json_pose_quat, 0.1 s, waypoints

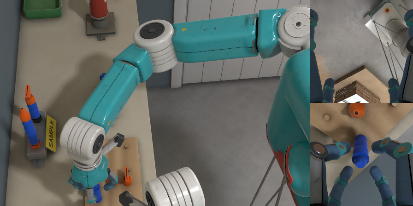R 526 -184 929, -1 0 -100, 25 97 0, 40, tips 0 -27 123, 27 0 123, 0 26 123, -26 0 123. L 415 61 1108, 0 0 -100, 0 -100 0, 126, tips 0 73 123, 73 0 123, 0 -73 123, -73 0 123. Base. Camera 517 348 1965, -14 -57 -81, -97 25 0
{"right": {"position": [0.526, -0.184, 0.929], "rotation": [0.005, -0.128, -0.992, 0.000], "gripper": 0.040, "thumb": [0.000, -0.027, 0.123], "index": [0.027, 0.000, 0.123], "middle": [0.000, 0.026, 0.123], "ring": [-0.026, 0.000, 0.123]}, "left": {"position": [0.415, 0.061, 1.108], "rotation": [0.000, -1.000, 0.000, 0.000], "gripper": 0.126, "thumb": [0.000, 0.073, 0.123], "index": [0.073, 0.000, 0.123], "middle": [0.000, -0.073, 0.123], "ring": [-0.073, 0.000, 0.123]}, "base": [0.000, 0.000, 0.000]}

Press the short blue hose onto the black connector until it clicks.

{"right": {"position": [0.525, -0.184, 0.909], "rotation": [-0.002, -0.129, -0.992, 0.001], "gripper": 0.031, "thumb": [0.000, -0.022, 0.123], "index": [0.023, 0.000, 0.123], "middle": [0.000, 0.022, 0.123], "ring": [-0.022, 0.000, 0.123]}, "left": {"position": [0.414, 0.061, 1.108]}}
